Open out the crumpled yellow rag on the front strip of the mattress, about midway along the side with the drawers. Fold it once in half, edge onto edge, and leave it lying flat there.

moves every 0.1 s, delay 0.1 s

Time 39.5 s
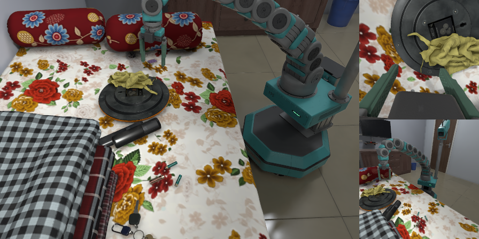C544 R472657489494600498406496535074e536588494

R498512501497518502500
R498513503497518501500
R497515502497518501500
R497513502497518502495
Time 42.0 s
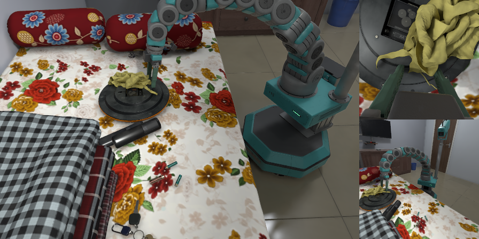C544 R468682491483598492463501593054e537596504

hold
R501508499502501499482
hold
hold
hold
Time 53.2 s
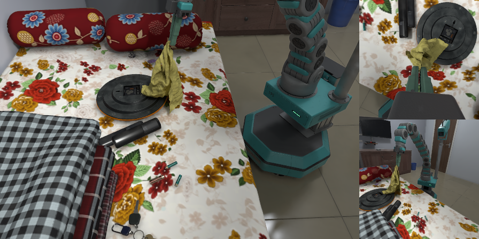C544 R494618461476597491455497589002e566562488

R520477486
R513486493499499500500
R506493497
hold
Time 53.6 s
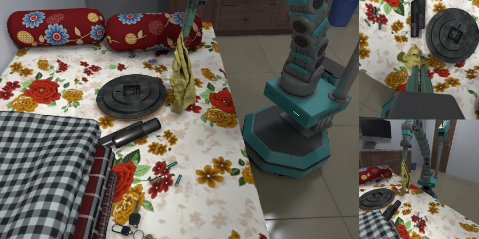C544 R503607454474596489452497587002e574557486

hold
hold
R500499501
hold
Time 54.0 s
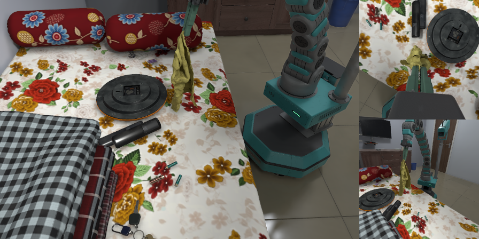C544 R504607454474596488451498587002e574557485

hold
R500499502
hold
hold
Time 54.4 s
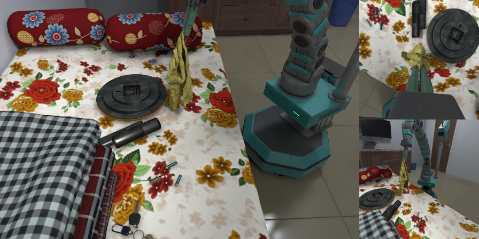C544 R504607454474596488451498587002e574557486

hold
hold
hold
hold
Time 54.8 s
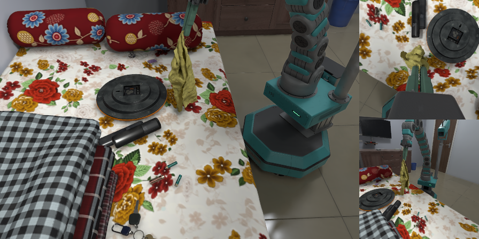C544 R503607454474596488451498587002e574557486

hold
hold
hold
hold
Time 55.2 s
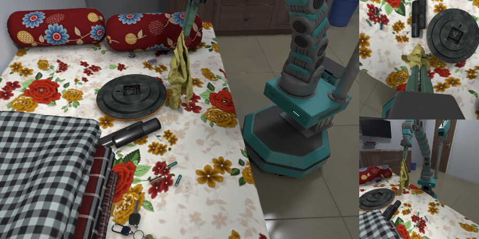C544 R503607454474596488451498587002e574557486

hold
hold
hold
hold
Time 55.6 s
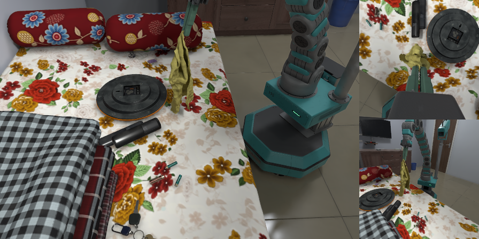C544 R503607454474596488451498587002e574557486

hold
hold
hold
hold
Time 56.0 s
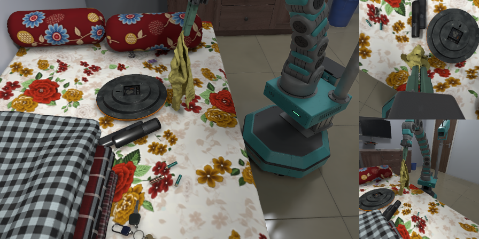C544 R503607454474596488451498587002e574557486

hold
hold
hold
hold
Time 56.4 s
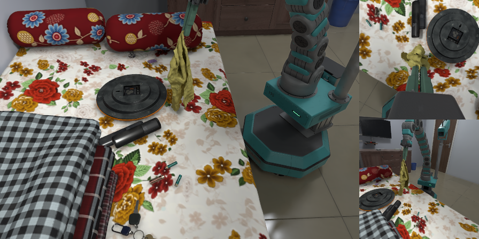C544 R503607454474596488451498587002e574557486

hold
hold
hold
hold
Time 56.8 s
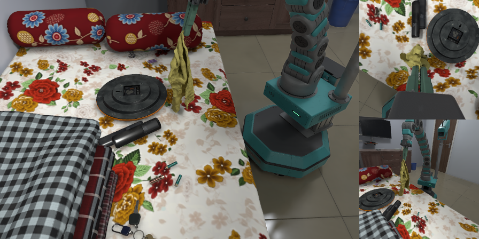C544 R503607454474596488451498587002e574557486

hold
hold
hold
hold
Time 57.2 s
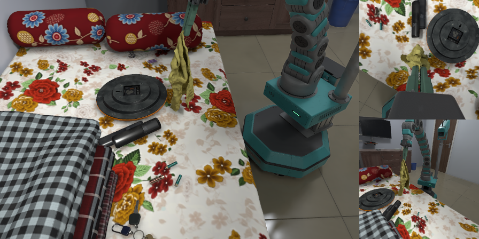C544 R503607454474596488451498587002e574557486

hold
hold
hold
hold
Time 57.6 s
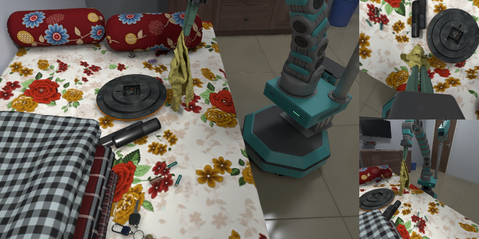C544 R503607454474596488451498587002e574557486

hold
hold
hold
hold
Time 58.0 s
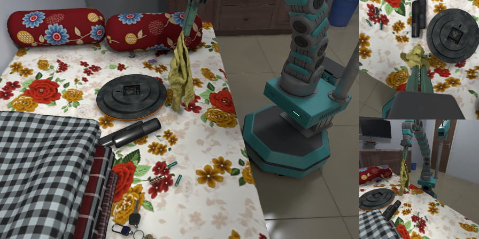C544 R503607454474596488451498587002e574557486

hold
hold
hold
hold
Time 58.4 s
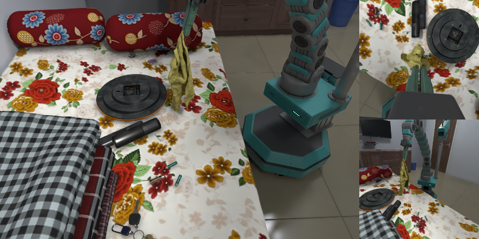C544 R503607454474596488451498587002e574557486

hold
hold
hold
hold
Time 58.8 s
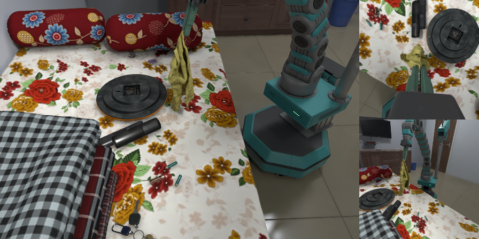C544 R503607454474596488451498587002e574557486

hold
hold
R504502496
R508506489500501498500
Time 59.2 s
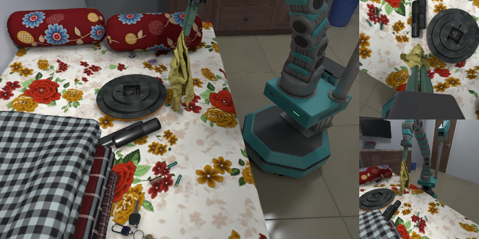C544 R503607454474596488451498587002e574557486

R515512479500503496500
R519518471500505494500
R522520465500506494500
R521522460500506494500
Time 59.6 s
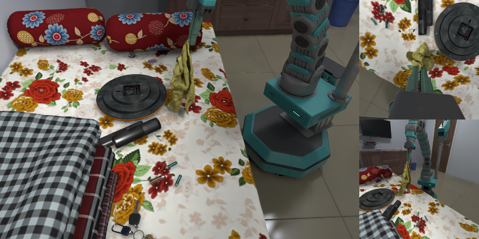C544 R509612445479597490455500589002e575558481

R518523458500506494500
R516525457499506495500
R514527458499506495500
R513529459500506495500
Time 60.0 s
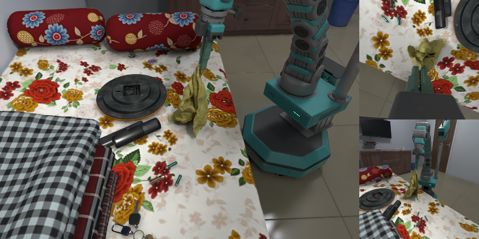C544 R517623426486599492464503593002e575562468

R511531460501506496500
R510533461501506497500
R509536463501506497500
R508538465501506497500
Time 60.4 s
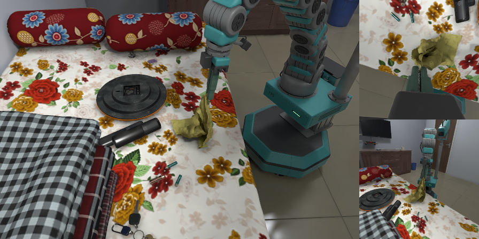C544 R522637408492599494473503596002e572571453

R508537466501506497500
R508538467501506497500
R507537469500506498500
R506536472500505498500
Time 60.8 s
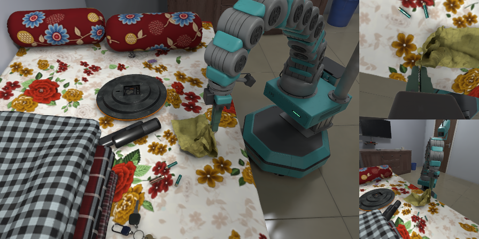C544 R525654392497600498482501598002e569582438

R505534475500504499500
R505532478500504500500
R505532480500503499500
R504533480500503499500
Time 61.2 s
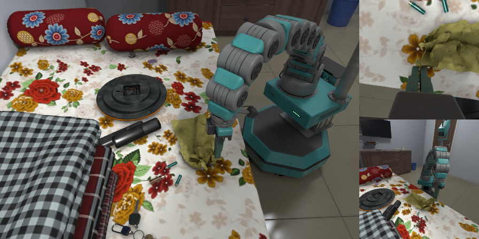C544 R528670381498600499490501599002e568593428

R504532481500504500500
R504531482500503500500e501527480
R503524487500502500500e502522484
R503515492
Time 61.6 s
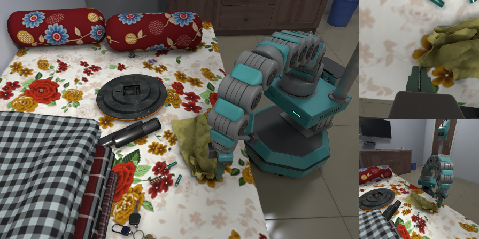C544 R529685372500600500494500600002e567605419

R501506497499501500500
hold
hold
hold
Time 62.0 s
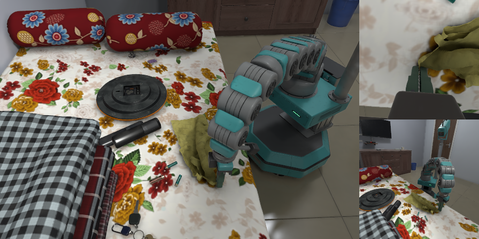C544 R530689370500600500496500600002e567608417

R500499501500500500524
hold
hold
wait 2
R501499500
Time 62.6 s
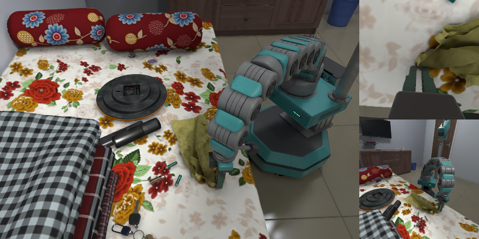C544 R530689370500600500496500600014e567608417

hold
R500499501
hold
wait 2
R501493501
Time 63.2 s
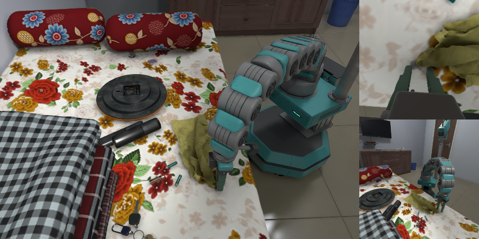C544 R530689370500600500496500600026e567608417

R501486502499500501500
R501475506
R502466512499500501511
R505463522
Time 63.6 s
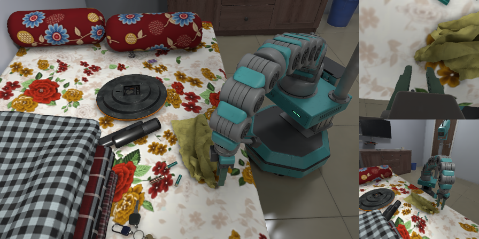C544 R530682371499600499496501600026e568604419

R508465533500500500519
R508469539
R509472542501500499524
R509472542
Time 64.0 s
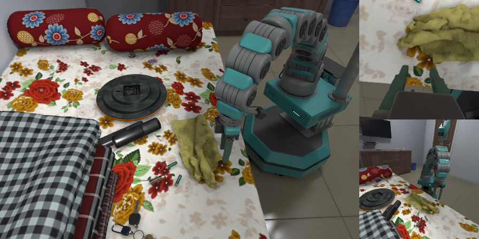C544 R533668385498600498496502600043e572588431

R509472542501500499515
R509472542
R508471541500500500509
R509473542
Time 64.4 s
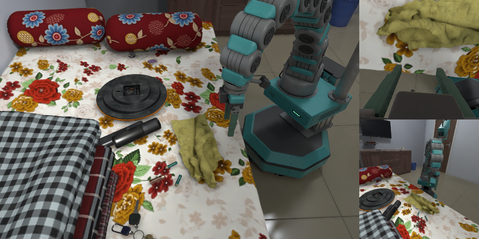C544 R538656404499600499496501600067e576575448

R509473542501500499507
R508475539
R507478533501500499503
R505484524
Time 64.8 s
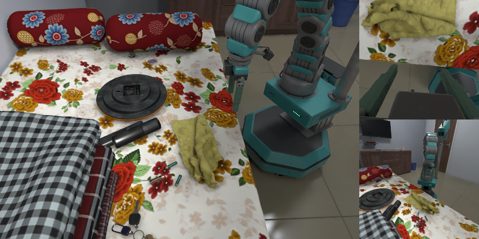C544 R542645421499600499495501600080e582565464

R503489516
R501495508
hold
hold
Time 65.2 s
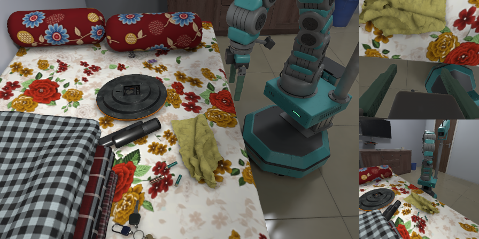C544 R543642426500600500496500600080e584562470

hold
R496503502500502500497
R489508504500505500488
R478516506500509500500
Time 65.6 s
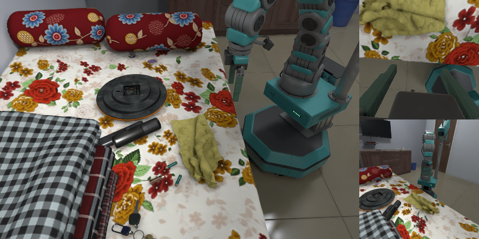C544 R541643427500600500498500600080e583562470

R469523509500512500478
R464528510500515500500
R460531511500516501484
R459532511500516501500
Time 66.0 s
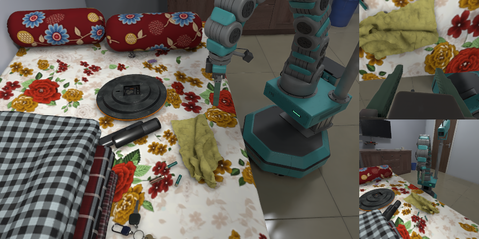C544 R527654430501600501517499598054e573568469

R459531512499517501488
R459532512499517501500
R460533511500516501490
R462530510500515501500
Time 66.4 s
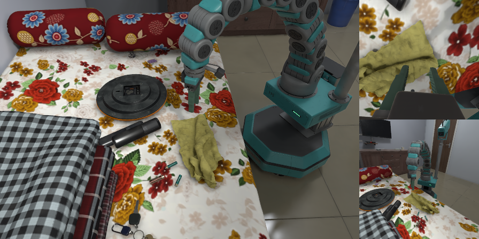C544 R509668435501600500541499591033e559579468

R465527509500514501497
R475519507500510501500
R485512505500506501500
R493503503
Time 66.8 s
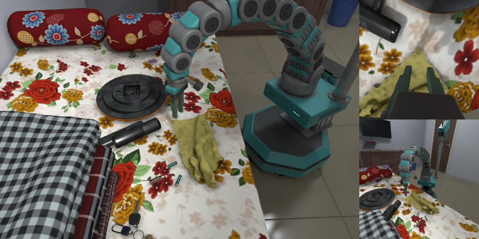C544 R496679438501600501557499582027e547589466

R498500501499501501500
hold
hold
R500505501
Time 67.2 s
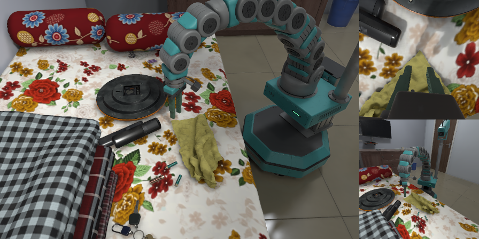C544 R495680438500600500558500581027e546590466

R500511500
R501518500
R501521500
R501519500500500501500
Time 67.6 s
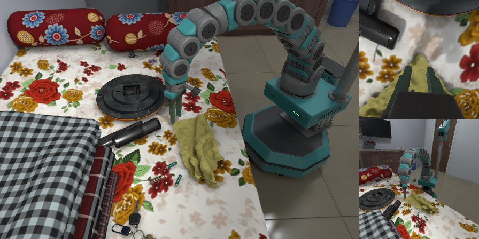C544 R495686438500600500558500581027e545593466

R501514500
R500507500
hold
hold
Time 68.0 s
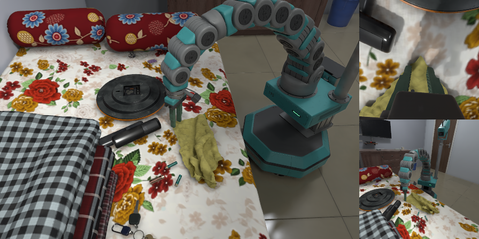C544 R495691438500600500558500581027e544595465

hold
hold
R500501501
R500501501500500500491
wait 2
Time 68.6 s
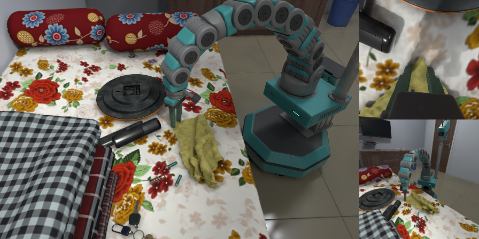C544 R495692438500600500558500581027e544596465

hold
hold
R501500500
R501500500500500500492
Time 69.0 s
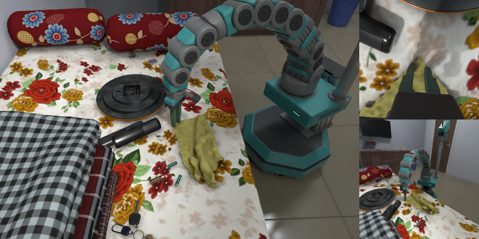C544 R495692438500600500558500581018e544596465

R500500501
hold
R500500501
R500501500499500500495
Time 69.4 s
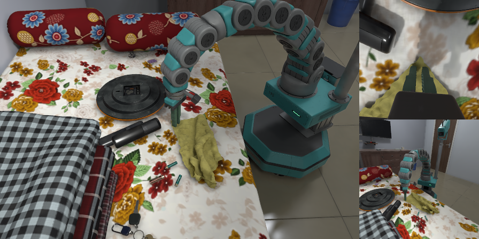C544 R495692438500600500558500581009e544596465

R500502500
R501503501
hold
R501502501
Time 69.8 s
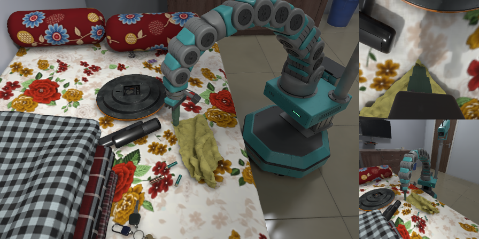C544 R495692438500600500558501581000e544596466

hold
hold
hold
R500501501
hold
R501502501
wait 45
R500496501
R501493500500500500533
R503492499
R505494498
